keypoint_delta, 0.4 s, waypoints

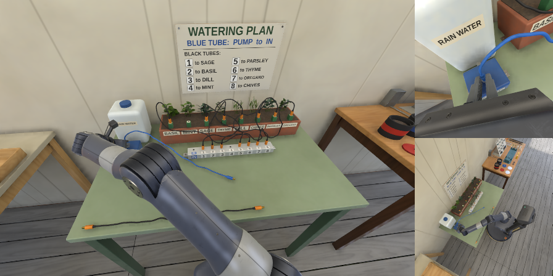R -378 528 550, 6 70 71, 100 0 -9, 11. Base. Head -6 41. Camera 609, 0 66 75, 100 0 0

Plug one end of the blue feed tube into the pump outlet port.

R500499500486502501514502498 B500500500
